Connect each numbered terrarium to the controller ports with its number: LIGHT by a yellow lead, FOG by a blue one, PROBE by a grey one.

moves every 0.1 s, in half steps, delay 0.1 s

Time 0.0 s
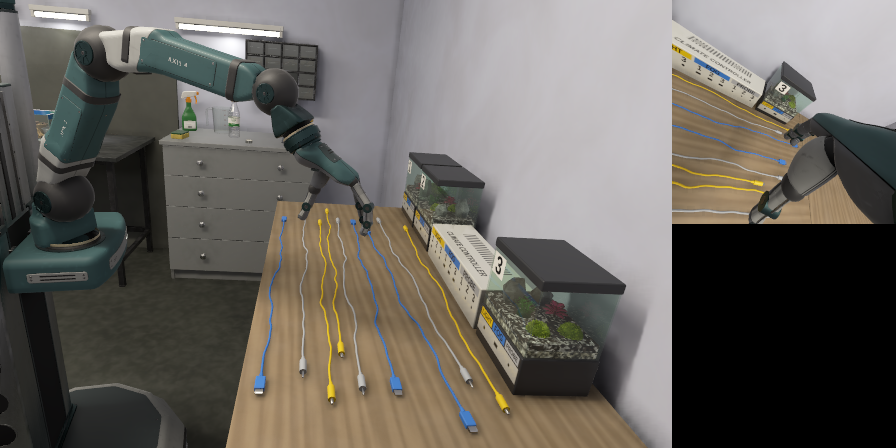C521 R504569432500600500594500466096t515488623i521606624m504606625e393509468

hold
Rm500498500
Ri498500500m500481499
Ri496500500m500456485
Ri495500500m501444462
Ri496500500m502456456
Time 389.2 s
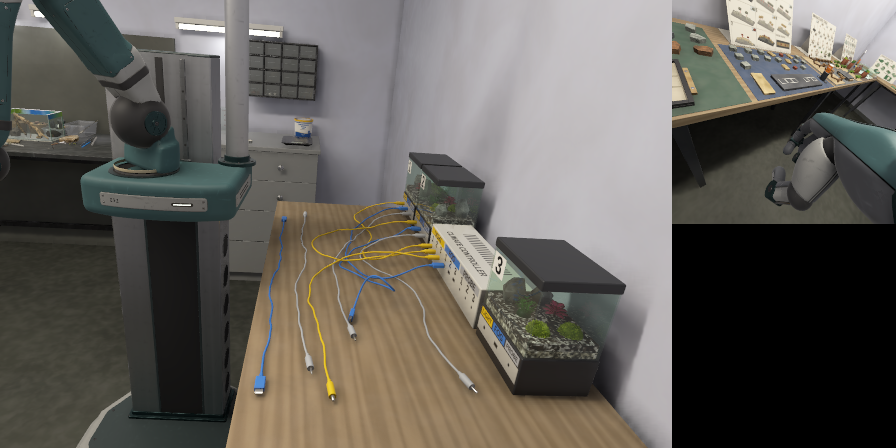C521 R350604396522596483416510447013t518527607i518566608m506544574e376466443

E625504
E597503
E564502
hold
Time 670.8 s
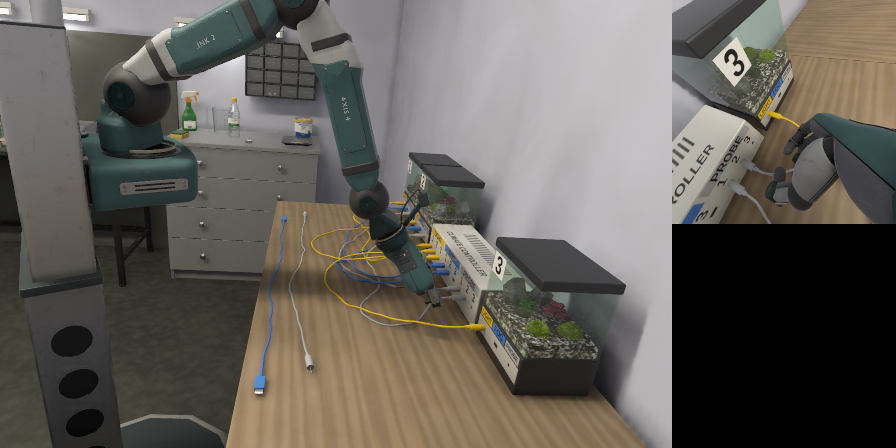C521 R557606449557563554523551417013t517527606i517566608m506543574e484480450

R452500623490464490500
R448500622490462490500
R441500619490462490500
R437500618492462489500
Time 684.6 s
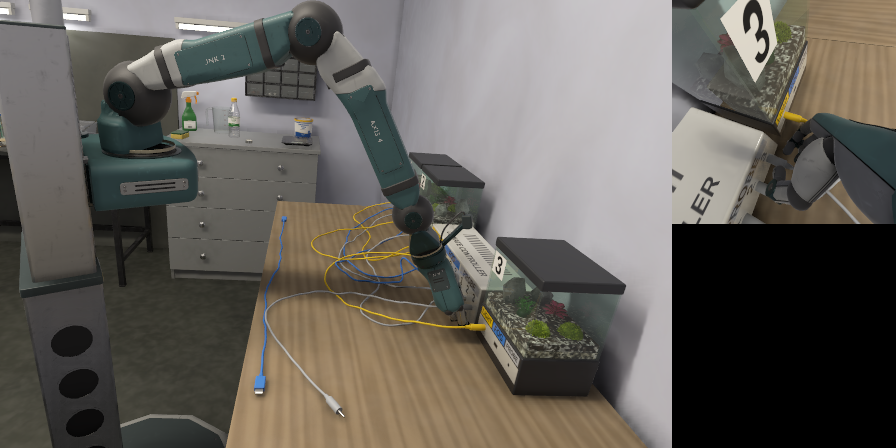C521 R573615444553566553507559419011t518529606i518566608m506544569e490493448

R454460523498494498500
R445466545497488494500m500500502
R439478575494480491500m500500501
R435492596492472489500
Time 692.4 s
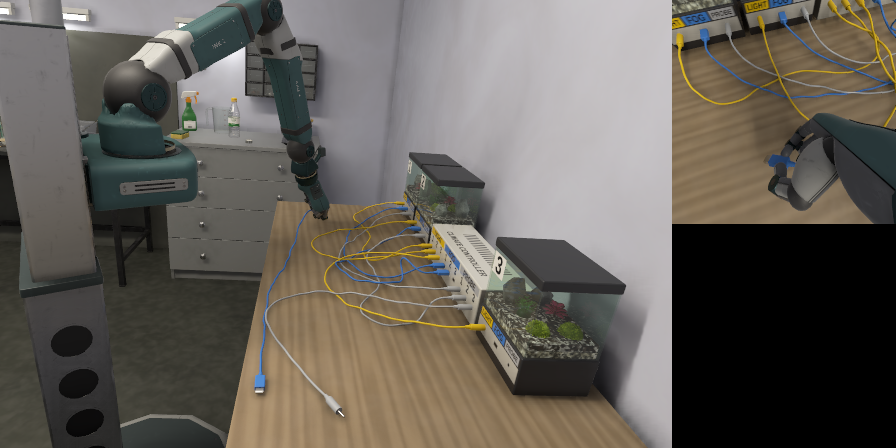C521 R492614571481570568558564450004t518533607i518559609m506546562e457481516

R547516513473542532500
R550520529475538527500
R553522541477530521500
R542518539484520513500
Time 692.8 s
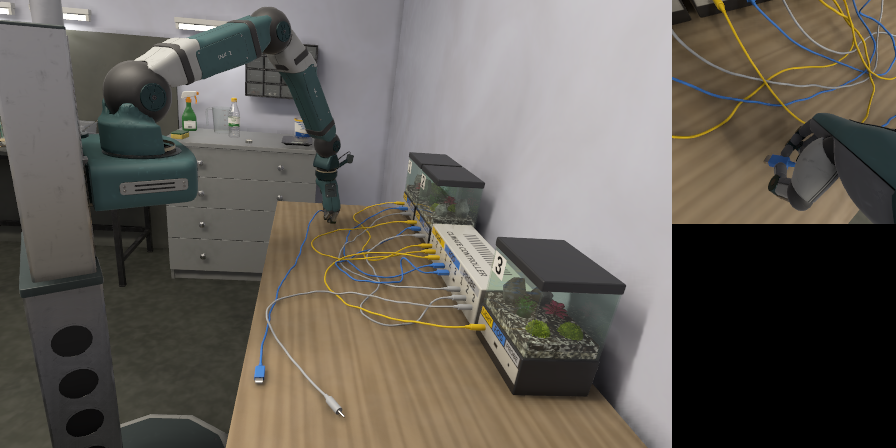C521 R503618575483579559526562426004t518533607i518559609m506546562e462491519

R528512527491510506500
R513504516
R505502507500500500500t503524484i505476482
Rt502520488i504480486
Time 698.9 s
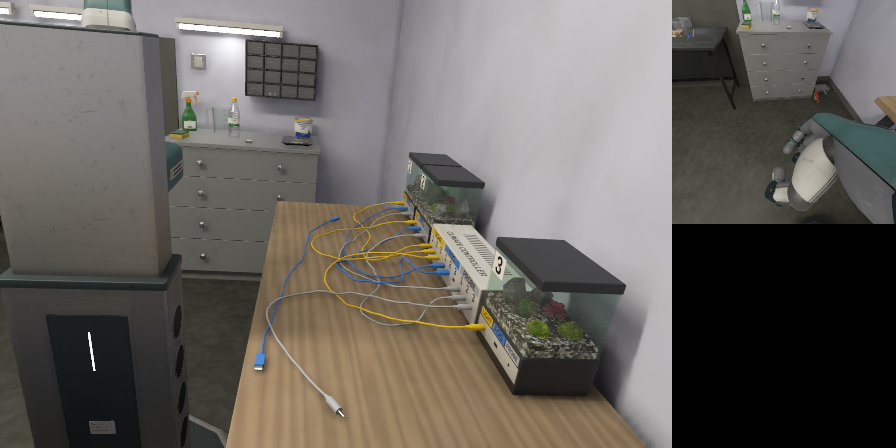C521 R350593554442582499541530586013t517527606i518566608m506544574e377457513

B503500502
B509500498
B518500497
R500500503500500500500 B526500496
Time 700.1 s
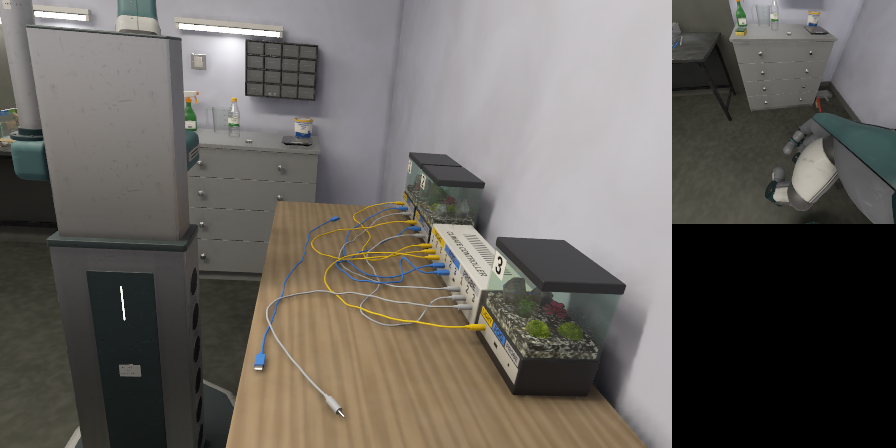C521 R350593599442582502544530585013t517527606i518566608m506544574e375457554

B571499492
B572499491
B572499491
B570500492
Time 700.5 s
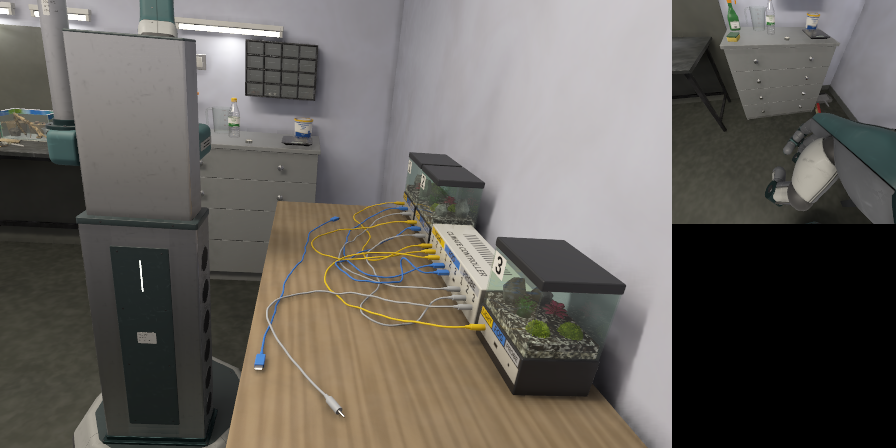C521 R351593631442582503546530583013t517527606i518566608m506544574e376457585

B567500492
B563499491
B558499490
B553500494
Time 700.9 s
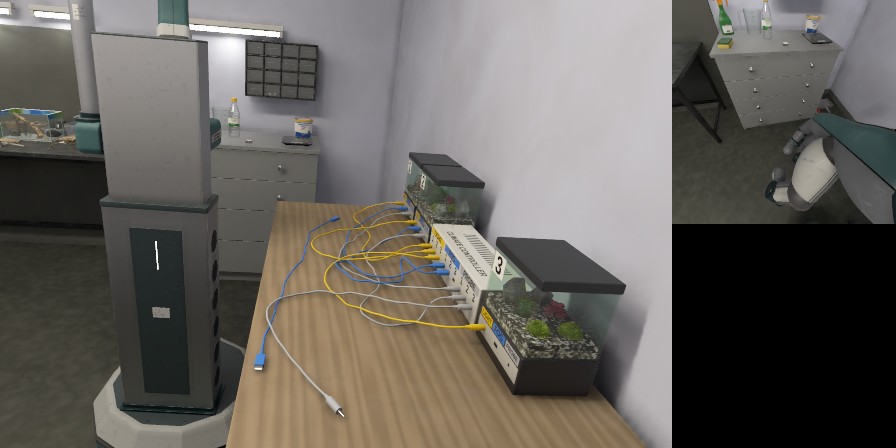C521 R353593657442582504548530582013t517527606i518566608m506544574e376457614

B547500495
B540500494
B533500495
B525500497
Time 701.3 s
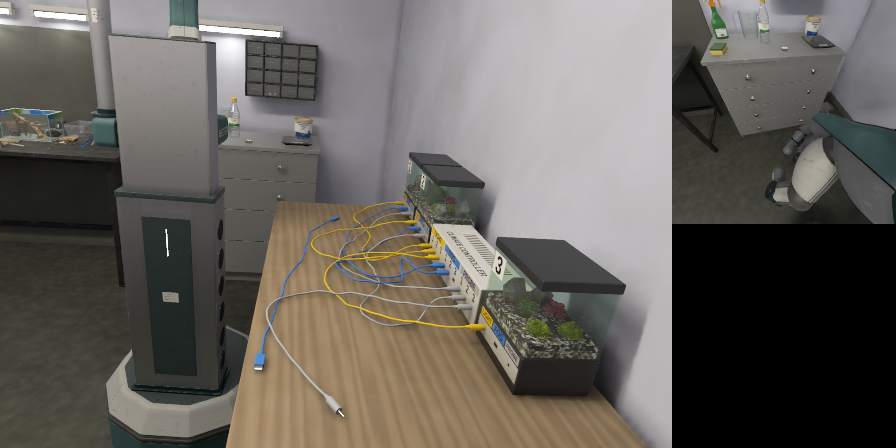C521 R355593681442582505550530581013t517527606i518566608m506544574e378457635

B516500497
B508500498
B502500496
B500500489
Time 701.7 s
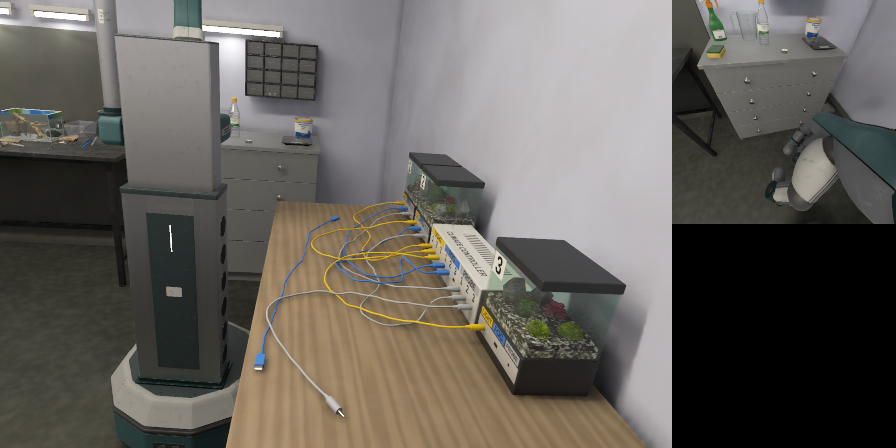C521 R355593687442582506550530581013t517527606i518566608m506544574e378457643

B499500478
B500500467
R501500501 B500500458
R503500500 B500500450
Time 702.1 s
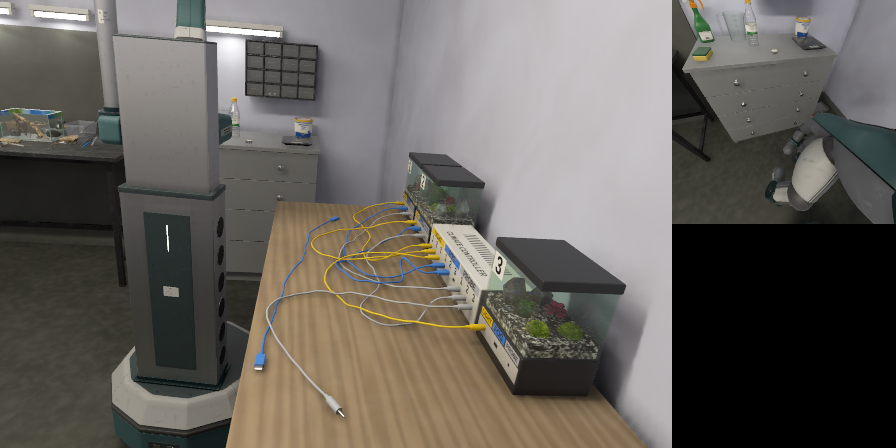C521 R363593689443582510556530577013t517527606i518566608m506544574e382457643

B500500443
B500500436
B500500431
B500500426
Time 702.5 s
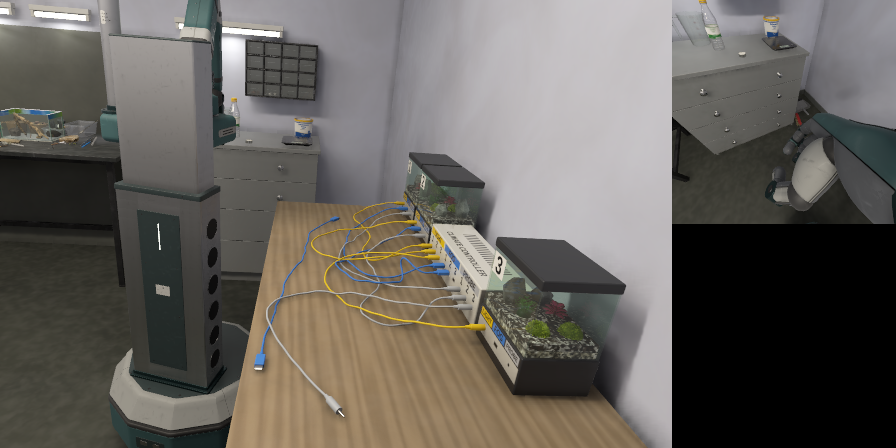C521 R384593692446582520569530566013t517527606i518566608m506544574e393457644

B500500422
R502500501 B500500419
B500500418
B500500418
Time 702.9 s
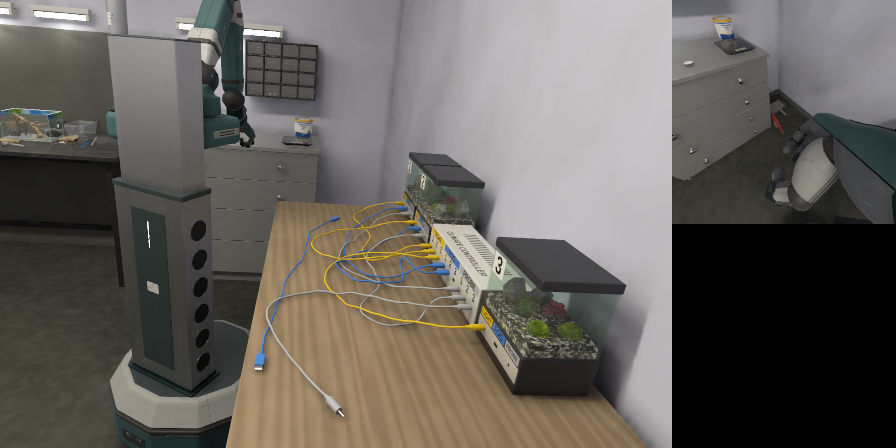C521 R410593691452582532582530548013t517527606i518566608m506544574e408457643

B500500419
B500500422
B500500426
B500500431
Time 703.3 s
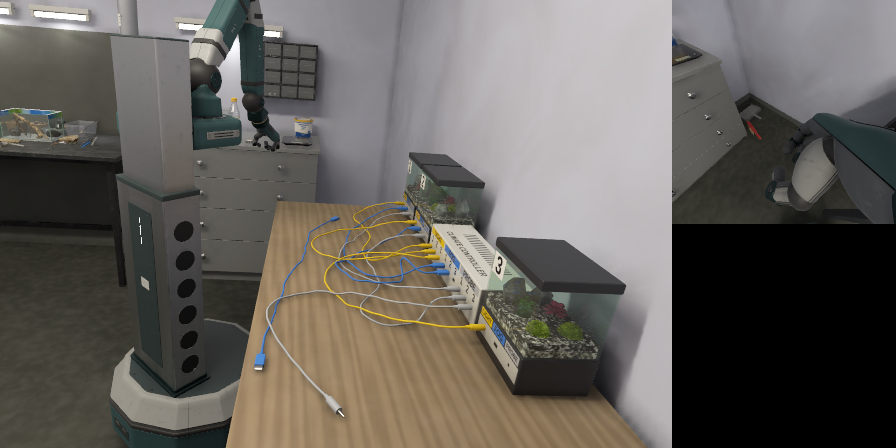C521 R434593685460582541591530530013t517527606i518566608m506544574e423457637

B500500436
B500500443
B500500452
B500500461
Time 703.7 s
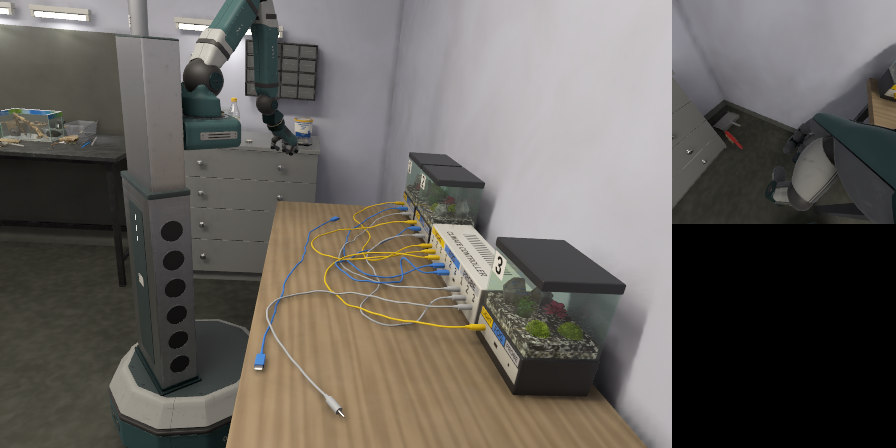C521 R455593674469582549595530510013t517527606i518566608m506544574e434457630

R498500500 B499500470
B499500480
B500500490
hold
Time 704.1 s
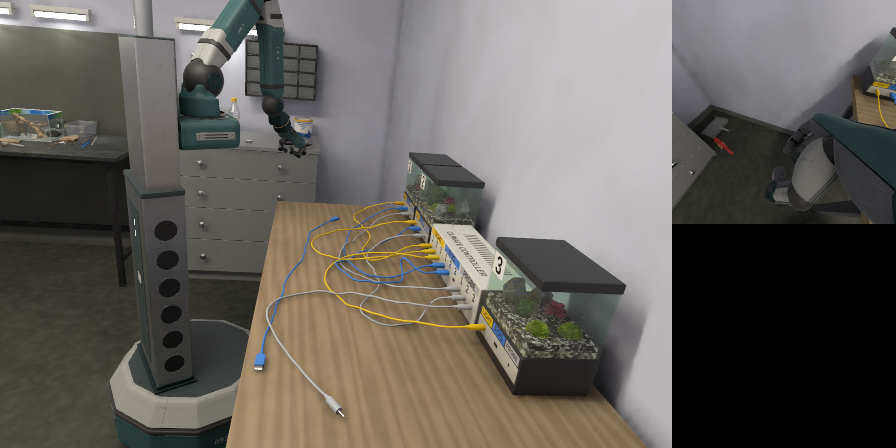C521 R462593669473582551595530503013t517527606i518566608m506544574e438457626

hold
hold
hold
R500506500
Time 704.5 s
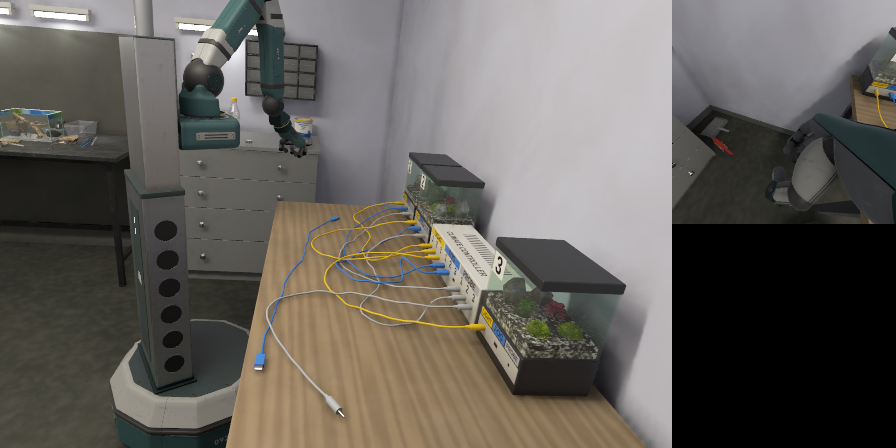C521 R463593669473582551595530503013t517527606i518566608m506544574e439457626

R500520500e500520502
R500536500e500536500
R500546500e500546502
R500550500e505548505
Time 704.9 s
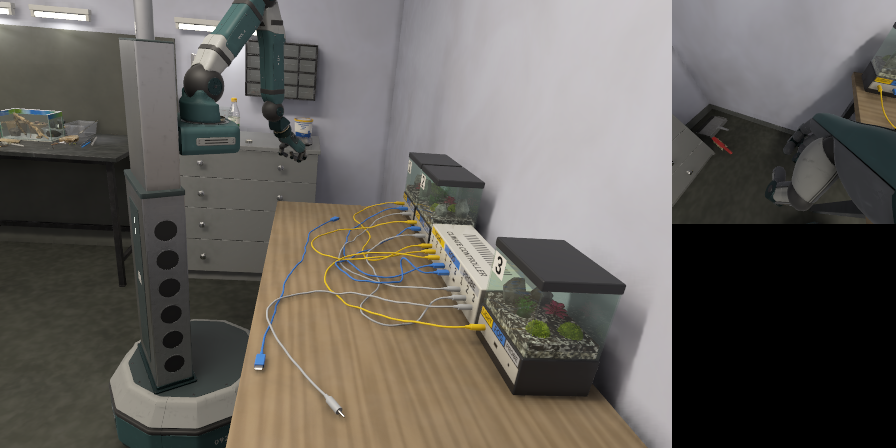C521 R463599669473582551595530503013t517527606i518566608m506544574e439461627

R500548500e503548504
R502536500e497538494
R502520498e491522487
R500506498
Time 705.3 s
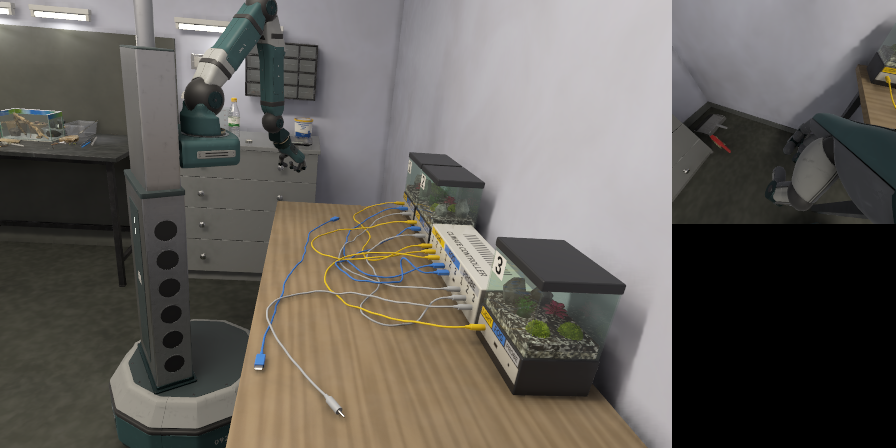C521 R463607669473582551595530503013t517527606i518566608m506544574e439471627

hold
hold
hold
R504500499t500499500i500501500
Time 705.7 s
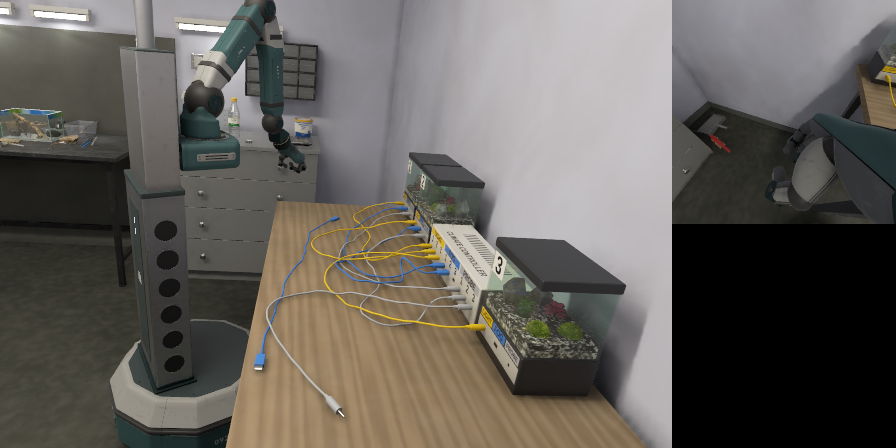C521 R463608669473582551595530503013t517527606i518566608m506544574e438472626

R515500491502504500500t500498500i500502500
R531498480504510497500
R556498463505518495500
R577496445505524493500
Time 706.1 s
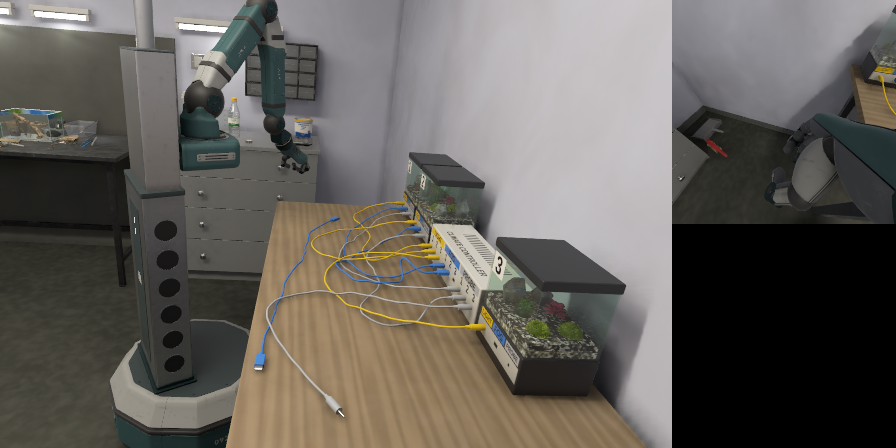C521 R467608666477581554596528498015t517526606i518568608m506544574e440472625

R589496430506528491500
R591496420506530489500
R587496410504532489500
R583498403504532489500
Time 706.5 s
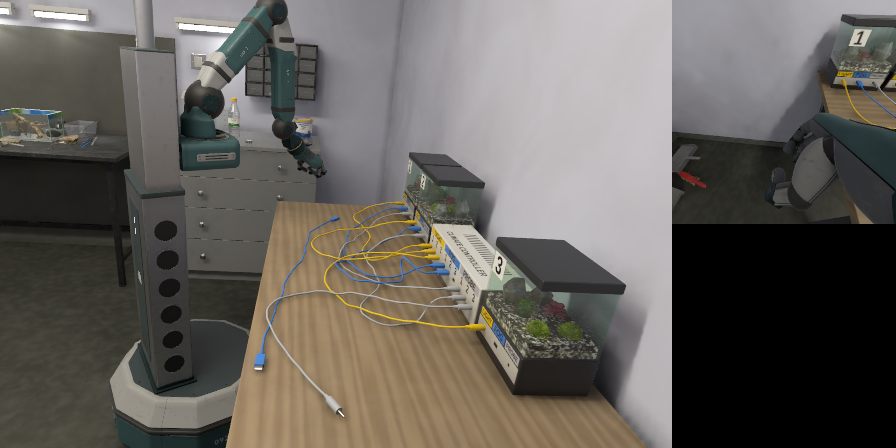C521 R486607652494580560595522479016t517526606i518568608m506544574e449473618

R576500396504532487500
R569500391502532487500
R560500387502532487500
R551502384502532487500
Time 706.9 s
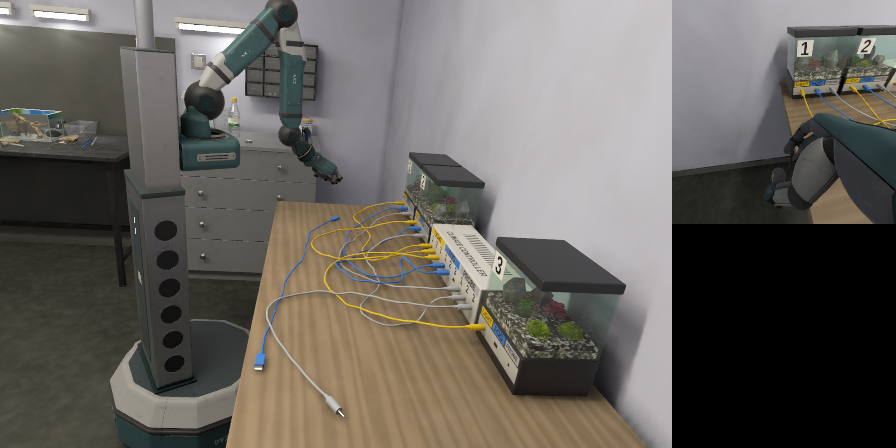C521 R502606631515578561590516458016t517526606i518568608m506544574e457475607

R542504380500532488500
R534508378500532488500
R520520378498530488500
R506530383498530488500
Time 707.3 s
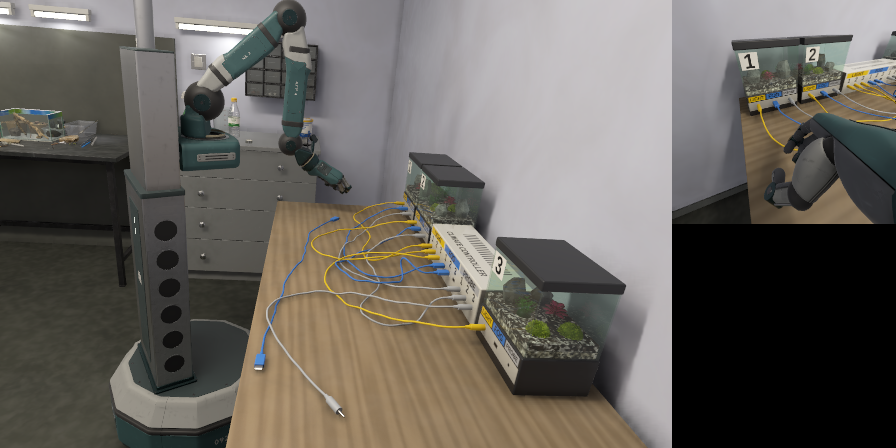C521 R511607607535575556579509439016t517526606i518568608m506544574e465479595

R491538388498528488500
R481542400496526489500
R480534424496520491500
R485522452499512494500
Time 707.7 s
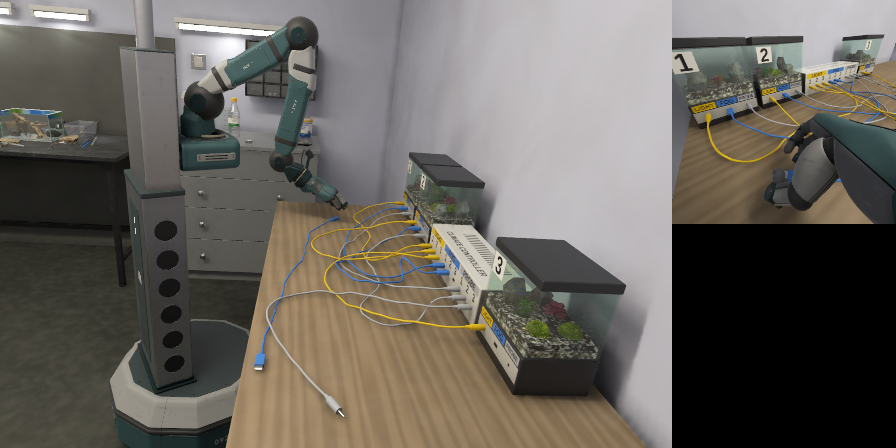C521 R510614587549573548568503426016t517526606i518568608m506544574e474490581

R491512475499506496500
R496506489
R499502494500502500500
hold
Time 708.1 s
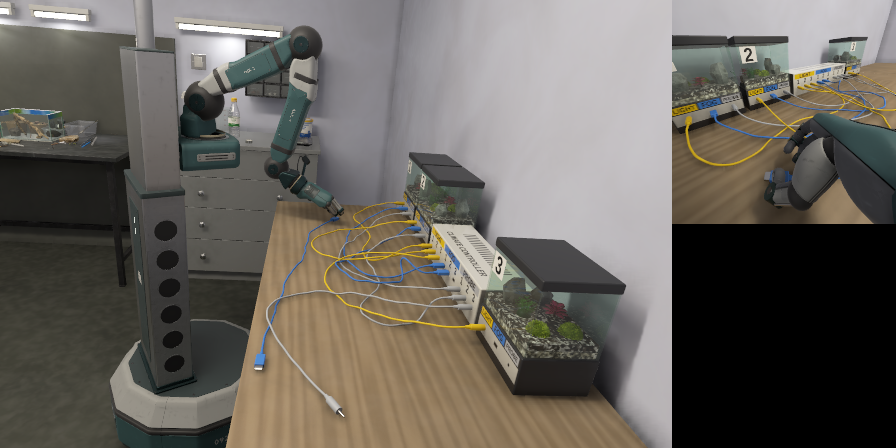C521 R509617581554571544563500422016t517526606i518568608m506544574e478496576

hold
hold
R498508502t500499500i500501500
R498518502
R498522502500498500500
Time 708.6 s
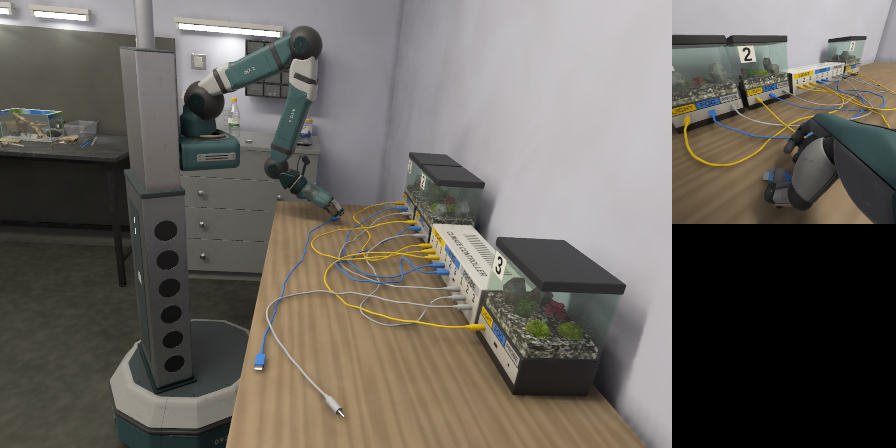C521 R508618581554571544563500422016t517525606i518568608m506544574e478496576

R498520502
R498516502
R500514500
R500508500
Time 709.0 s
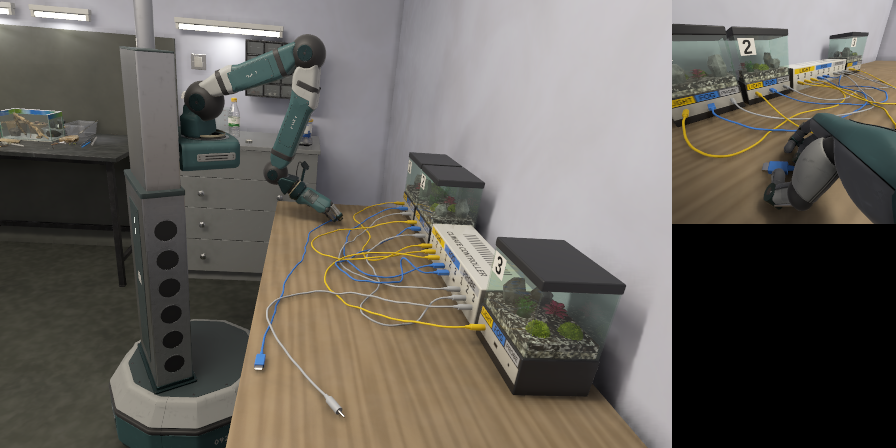C521 R508622581554572544563500422017t517525606i518569608m506544574e481501576

R500504500
hold
hold
hold
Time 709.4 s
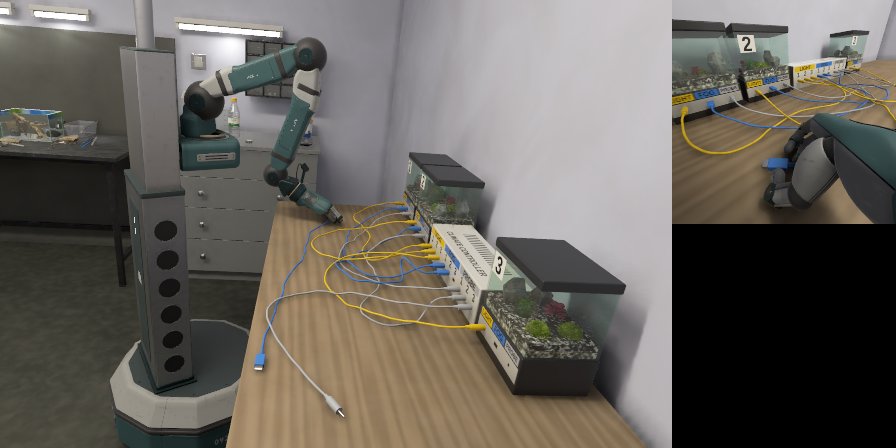C521 R508624581554572544563500423017t517525606i518569608m506544574e481503576

R498502502t500505500i500495500
R499504504500498500500
Ri500495500
Ri500495500
Rt500501500i500495500
